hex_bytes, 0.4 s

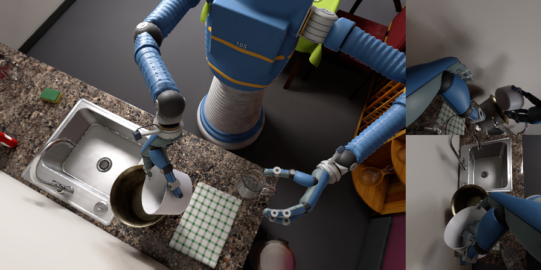R -128 909 171, 22 57 -79, -56 74 38, 154, tips 26 -18 195, 37 169 197, 7 162 200, -22 164 193. L 253 973 159, -98 16 10, 10 1 100, 120, tips 27 -2 199, 37 -148 200, 7 -148 200, -22 -148 194. Camera 2220, 0 93 37, 100 -1 0

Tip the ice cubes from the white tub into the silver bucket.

8137F2800800800800130800800800800800800800800800800800800807807801800800800374800800800800800800800800800800800800
